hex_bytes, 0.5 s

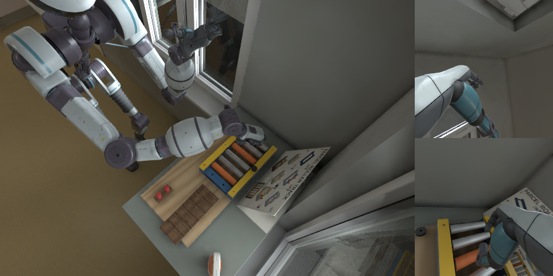R 222 1017 543, 0 100 -1, 100 0 5, 19, tips 24 31 133, 25 85 136, 8 54 92. L -43 488 658, -27 -73 -63, -95 30 5, 119, tips 21 14 152, 30 -130 154, 6 -130 154. Base. Camera 1937, 2 87 49, 100 -2 0

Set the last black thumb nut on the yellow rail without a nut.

D2A7848047E98093ADD7C800800800800800800800800800800800800800800800000800800800800800800800800800800800800
